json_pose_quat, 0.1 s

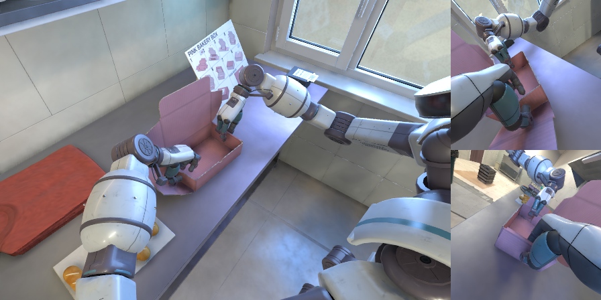R 733 -13 46, -1 21 -98, -10 97 21, 0, tips 23 45 152, 25 70 152, 9 57 78. L 689 221 41, 1 -10 -99, -8 99 -10, 16, tips 24 -32 133, 26 -83 135, 9 -55 93. Camera 237 505 738, 47 -49 -73, -69 -72 4
{"right": {"position": [0.733, -0.013, 0.046], "rotation": [0.000, -0.049, 0.993, 0.104], "gripper": 0.000, "thumb": [0.023, 0.045, 0.152], "index": [0.025, 0.070, 0.152], "middle": [0.009, 0.057, 0.078]}, "left": {"position": [0.689, 0.221, 0.041], "rotation": [0.001, -0.042, 0.998, -0.052], "gripper": 0.016, "thumb": [0.024, -0.032, 0.133], "index": [0.026, -0.083, 0.135], "middle": [0.009, -0.055, 0.093]}}

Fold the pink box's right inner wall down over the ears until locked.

{"right": {"position": [0.734, -0.013, 0.039], "rotation": [-0.004, -0.049, 0.993, 0.104], "thumb": [0.024, 0.063, 0.146], "index": [0.027, 0.059, 0.148], "middle": [0.009, 0.056, 0.079]}, "left": {"position": [0.689, 0.220, 0.040], "rotation": [-0.011, -0.042, 0.998, -0.051], "middle": [0.009, -0.054, 0.092]}}
